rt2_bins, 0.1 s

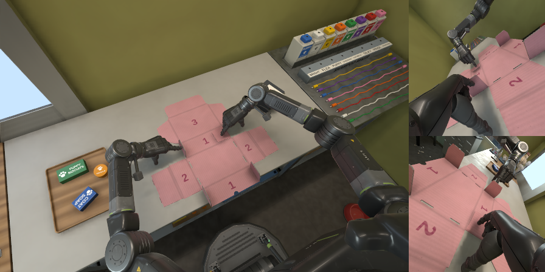R 586 -133 24, 0 -4 -100, 3 100 -4, 67, tips 15 -12 123, 16 96 126, 6 43 74, -10 40 66, -22 39 60. L 584 179 45, 1 -28 -96, -4 96 -28, 73, tips 15 12 123, 15 -107 123, 6 -44 75, -10 -40 66, -21 -39 60. Base. Camera 204 241 859, 42 -26 -87, -46 -89 4

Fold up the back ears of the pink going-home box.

0 128 128 128 128 128 128 73 128 128 128 128 128 128 128 128 128 128 128 128 128 128 128 128 120 128 139 129 128 65 128 128 128 128 129 128 128 128 128 128 128 128 128 128 128 128 128 128
